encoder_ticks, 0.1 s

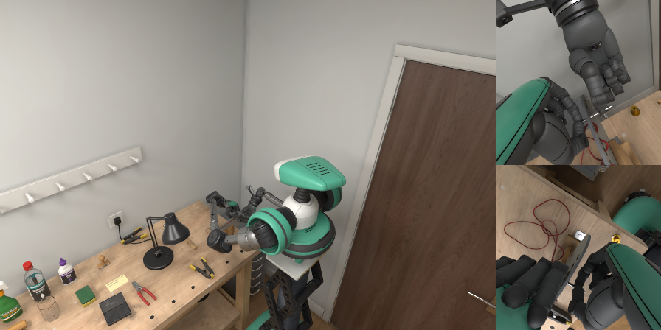R joints 9 13 -19 110 40 -92 128, 419 -22 159, 18 91 -37, 0 -37 -93, 0, tips 18 38 106, 19 51 107, 7 44 66, -10 41 59, -21 40 53. L joints 49 15 -52 69 84 -78 -54, 459 -32 158, -17 -8 -98, 4 100 -8, 0, tips 18 -39 106, 19 -51 108, 7 -45 63, -10 -43 56, -22 -42 51. Torso joints 456. Base. Camera -566 968 1406, 58 -62 -52, -72 -70 3
2146,2192,1837,3301,2504,1000,3501,0,18,38,106,19,51,107,7,44,66,-10,41,59,-21,40,53,2610,2217,1460,2837,3002,1162,1438,0,18,-39,106,19,-51,108,7,-45,63,-10,-43,56,-22,-42,51,456,0,0,2048

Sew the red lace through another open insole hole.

2146,2191,1837,3300,2504,1000,3501,0,20,53,97,22,36,96,7,44,63,-10,41,57,-21,41,51,2610,2217,1460,2837,3002,1162,1439,0,18,-36,106,18,-58,107,7,-45,69,-10,-41,64,-22,-41,56,456,0,0,2048
